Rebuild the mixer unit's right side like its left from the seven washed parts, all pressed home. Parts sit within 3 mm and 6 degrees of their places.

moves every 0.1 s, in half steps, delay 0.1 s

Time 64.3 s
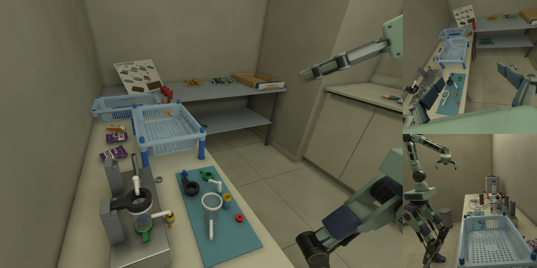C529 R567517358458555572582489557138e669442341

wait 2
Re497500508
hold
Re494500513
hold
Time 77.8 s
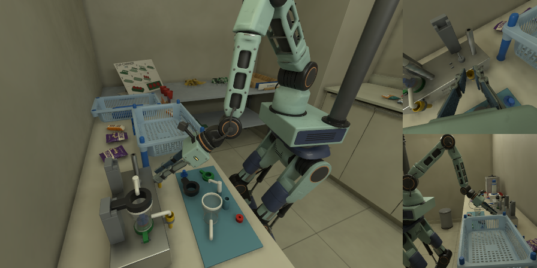C529 R468603369423563498497500600022e539475390

R503510501
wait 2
R503504501
R503500501
hold
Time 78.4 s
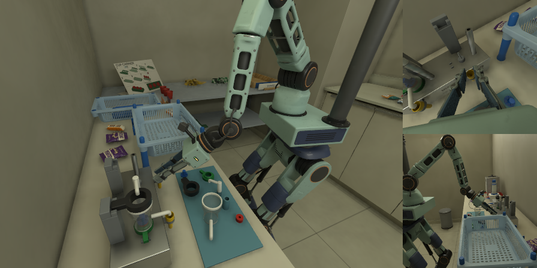C529 R468603369423564498497499600022e539474390

R500498500499500498510
hold
hold
hold
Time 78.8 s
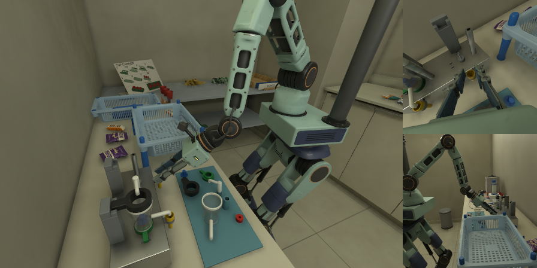C529 R468602369423564498497500600032e539474390

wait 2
R525484499
R552466497500500500505
R578460485
R589468474501500497500
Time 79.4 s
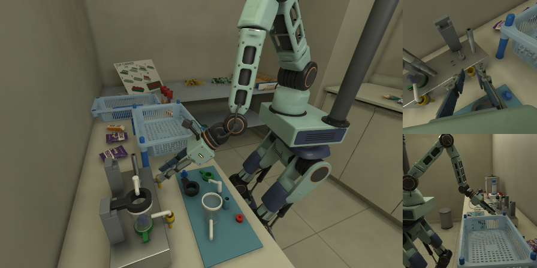C529 R476598368423564497497500600037e546468391

R595476467
R597482462501500497500
R596490460501500497500
R597494456500500496500
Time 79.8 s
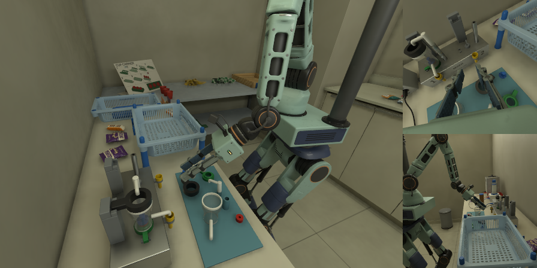C529 R499593360425566498496500600037e557463387

R597498456
R598502455500498496500
R595512457
R590524456499500496500
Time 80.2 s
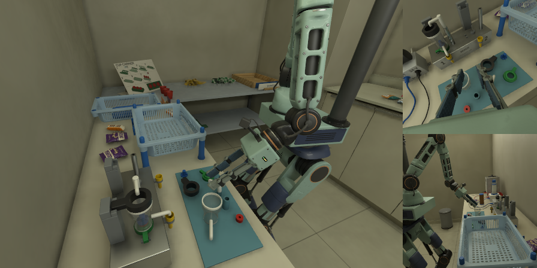C529 R519593350426568497495500600037e565463381

R583546459499500496500
R567562468
R548568479501498497500
R525562488
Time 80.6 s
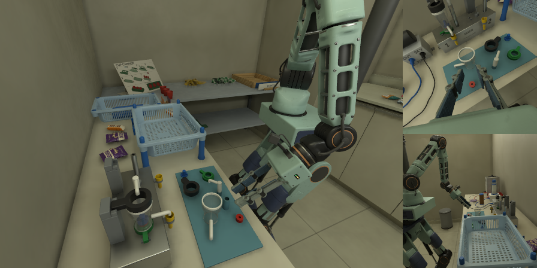C529 R534605343427569497495500600037e568474368

R509546496
R504532499
R502516499
R500504500499500498500
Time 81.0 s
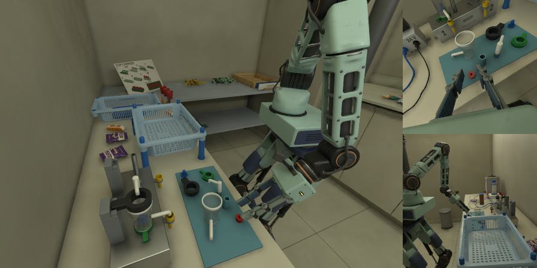C529 R536612342428569496495500600037e567480363

hold
hold
hold
R491514499
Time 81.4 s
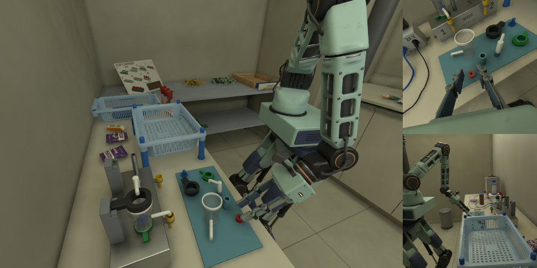C529 R535612342428569496495500600037e567480363

R485528499
R487530499
R496522500
R500512500
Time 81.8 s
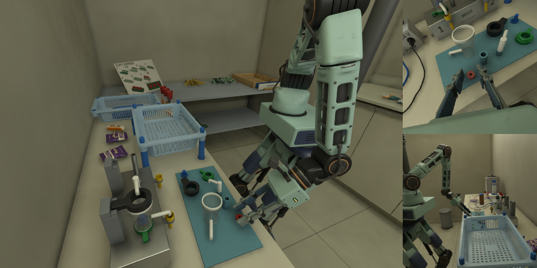C529 R533618342428569496495500600037e565485361

hold
hold
R500500500502500499463
hold
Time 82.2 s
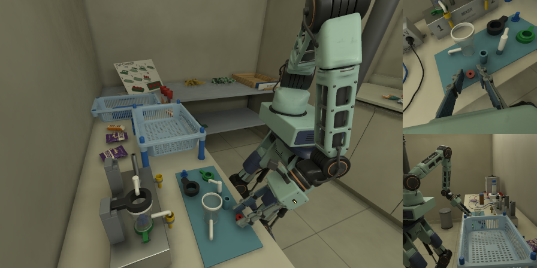C529 R533618342428570497495499600035e565485360

hold
hold
hold
hold
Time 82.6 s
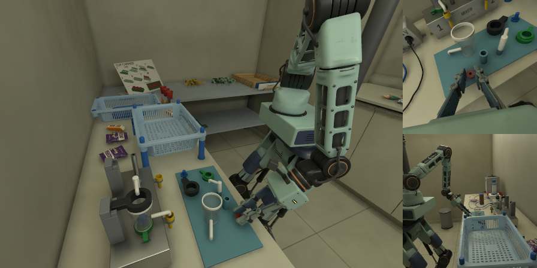C529 R533618342428570497495499600022e565485360

hold
hold
hold
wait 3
R498466501
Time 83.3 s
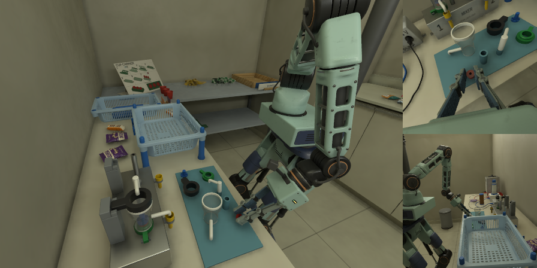C529 R533617342428570497495499600022e565485360

R493430503500498500500
R477404511500496500500
R454394520500494500500
R428404530500492500500
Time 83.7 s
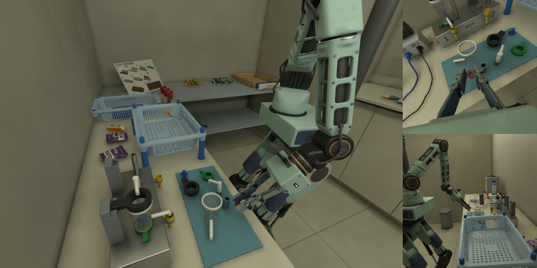C529 R526596345429570494491500600022e566468375

R410426539501492502500
R396448543501492502500
R391464545500490500500
R385478547498488501500
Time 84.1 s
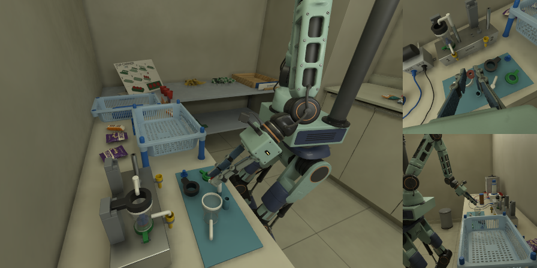C529 R503586355430570489484500599022e563457393

R383488548498490501500
R382496544500490500500
R378500539500490500500
R382504529500492500500
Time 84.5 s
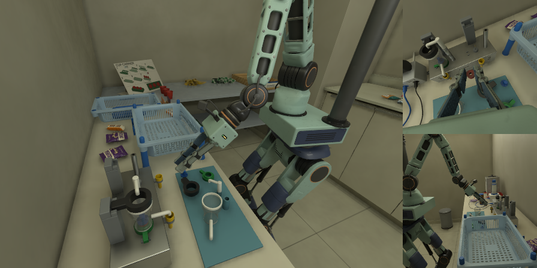C529 R478585364431570484477500597022e554457403

R387508518501492502500
R403512505499494503500
R428516496498496501500
R447514491
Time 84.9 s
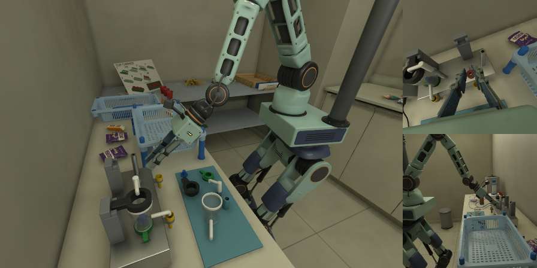C529 R460588366432570481473500596022e542463406

R461512489
R475510490
R482508492
R487506494
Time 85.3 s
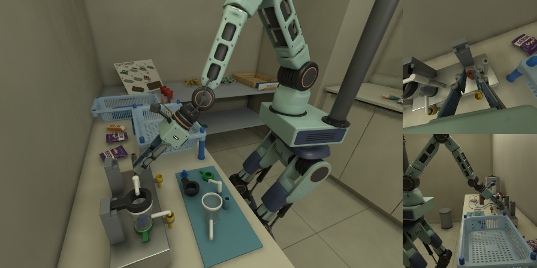C529 R453590364432570481473500596022e538466405

R492504495
hold
hold
hold
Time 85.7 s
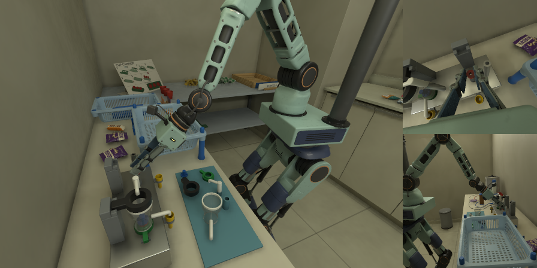C529 R453591363431570480473500596022e538467404

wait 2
R500502500e502502493
R499506498
R499510498501500502500
R500512500
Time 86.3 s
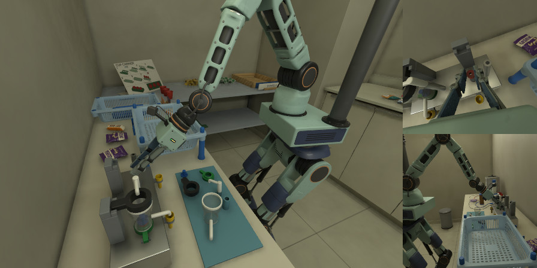C529 R452592363431570481473500596022e537468403

R500512500
R500512500
R500512500
R500514500
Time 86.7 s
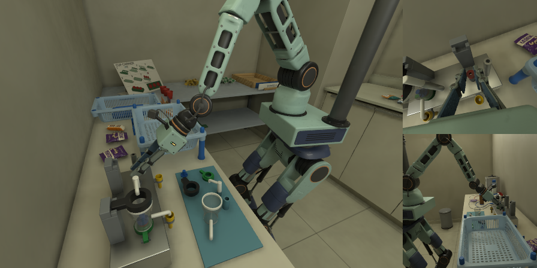C529 R452594363430569481473499596022e536469403

R500516500
R500518500
R503520501
R503522501
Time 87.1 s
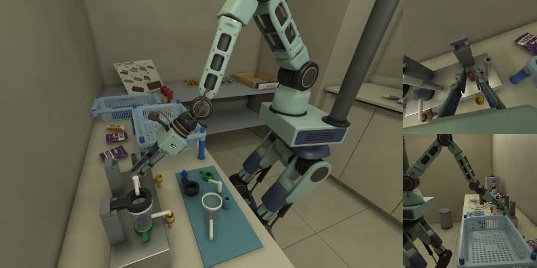C529 R452595363430569480473500596022e534471403

R503524501
R502524499
R502524499
R502522499
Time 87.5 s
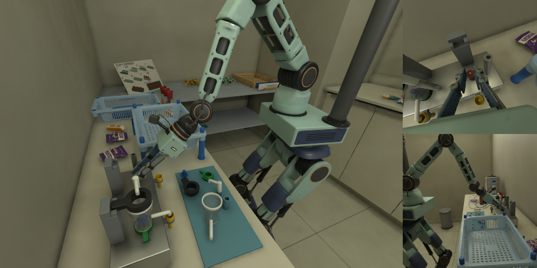C529 R452598363430569481473499596022e533473403

hold
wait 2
R501512502
R501518502
R503522501502500495500
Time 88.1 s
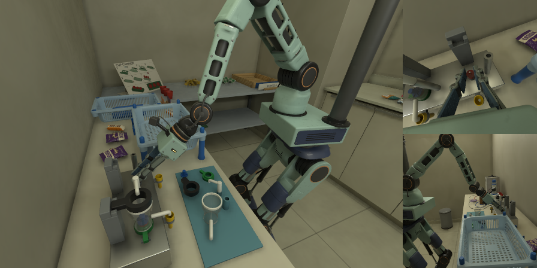C529 R452599363430569480473500596022e532474403

R502522499
R502522499
R503526501500500494500
R503528501
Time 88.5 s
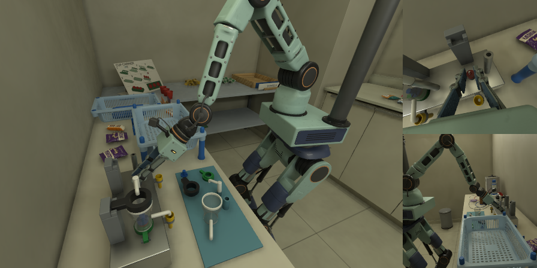C529 R452600363431569481473499596022e531474402

R503530501
hold
hold
R502516499503498497500
R502502499501498497500
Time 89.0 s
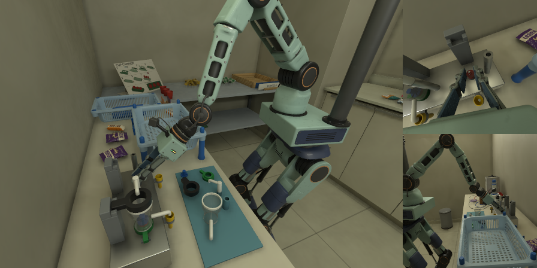C529 R452600363431569480473500596022e531474403

R502500499
R502500499500500500510
R502500499500500500508
hold
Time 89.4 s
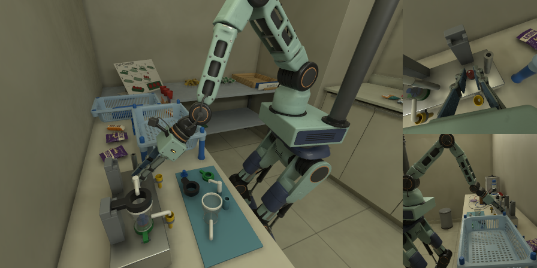C529 R452600363431570480472500596026e532474403

hold
hold
hold
R524480508500504500500
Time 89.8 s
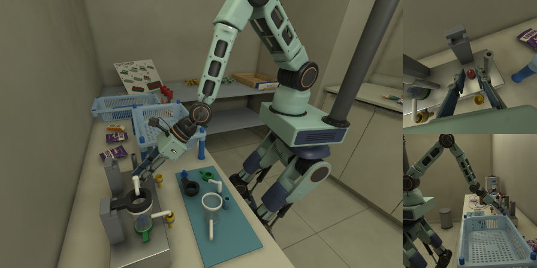C529 R453600363431570480472500596030e532473403

R551464516502510499514
R576464524501524497500
R586476529500538496500
R586490529502546493500
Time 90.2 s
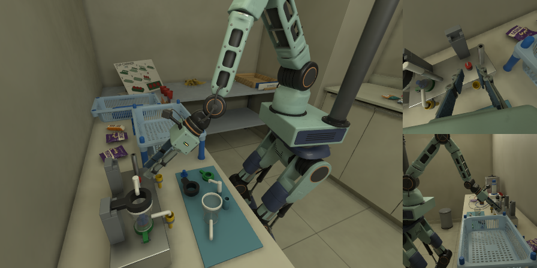C529 R469593368430571494492500600044e544464399

R582500528501550491500
R577508526501550491500
R570510526502548493500
R570512526500548494500
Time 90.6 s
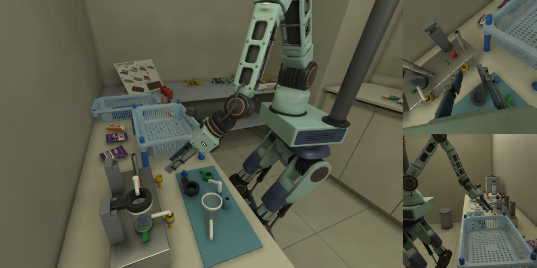C529 R483593373435575515523500597044e553462392

R572514526499550492500
R571518524497550493500
R572524526497550493500
R574532531497550493500
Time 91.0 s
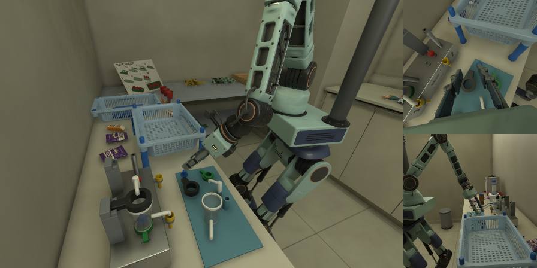C529 R500598379450578537560500580044e554464388

R573540534497548493500
R555548530496540495500
R534552526497528497500
R515542518499516496500
